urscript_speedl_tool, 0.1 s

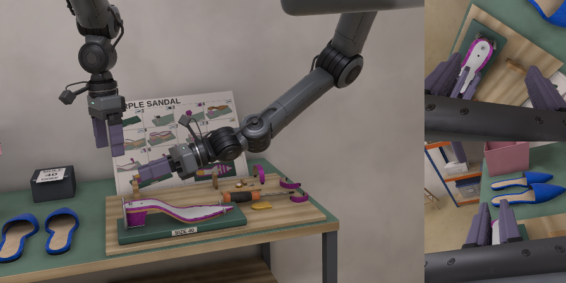R -185 342 1051, -95 21 -21, -21 0 98, 16. L -260 272 1052, 0 100 0, -54 0 84, 94. Base. Camera 504, -2 25 97, 100 7 0

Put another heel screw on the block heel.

speedl(in_tool([-0.072, 0.106, -0.121, -0.51, -0.45, 0.52]), a=5) # right
rq_move(136) # right
speedl(in_tool([0.000, 0.000, 0.000, 0.00, 0.00, 0.00]), a=5) # left
rq_move(0) # left
set_base([0.000, 0.000, 0.00])
